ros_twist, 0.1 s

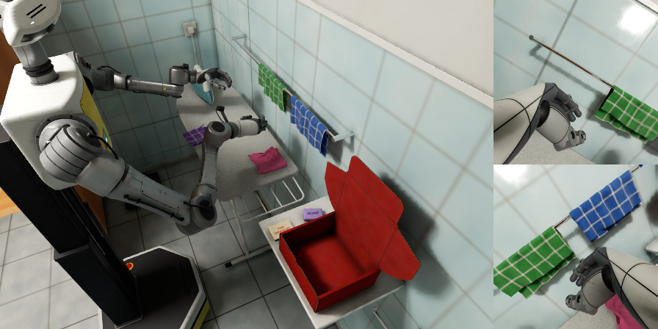R 692 110 221, 53 77 -35, 82 -57 -2, 26, tips 15 30 134, 25 71 135, 7 71 135, -11 72 131. L 665 383 244, 50 -78 -37, -86 -50 -12, 26, tips 15 -29 134, 25 -72 136, 7 -72 135, -11 -73 131. Base. Camera 283 -881 999, 24 67 -70, 92 -39 -6

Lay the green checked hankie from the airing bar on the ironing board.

right_twist: {linear: {x: 0.066, y: -0.037, z: 0.016}, angular: {x: 0.33, y: 0.06, z: -0.34}}
right_gripper: {position: 0.026}
right_thumb: {thumb_x: 0.000, thumb_y: 0.000, thumb_z: 0.000}
right_index: {index_x: 0.000, index_y: 0.000, index_z: 0.000}
right_middle: {middle_x: 0.000, middle_y: 0.000, middle_z: 0.000}
right_ring: {ring_x: 0.000, ring_y: 0.000, ring_z: 0.000}
left_twist: {linear: {x: 0.104, y: -0.139, z: -0.010}, angular: {x: -0.48, y: 0.16, z: 0.39}}
left_gripper: {position: 0.026}
left_thumb: {thumb_x: 0.000, thumb_y: 0.000, thumb_z: 0.000}
left_index: {index_x: 0.000, index_y: 0.000, index_z: 0.000}
left_middle: {middle_x: 0.000, middle_y: 0.000, middle_z: 0.000}
left_ring: {ring_x: 0.000, ring_y: 0.000, ring_z: 0.000}
cmd_vel: {linear: {x: 0.000, y: 0.000}, angular: {z: 0.00}}
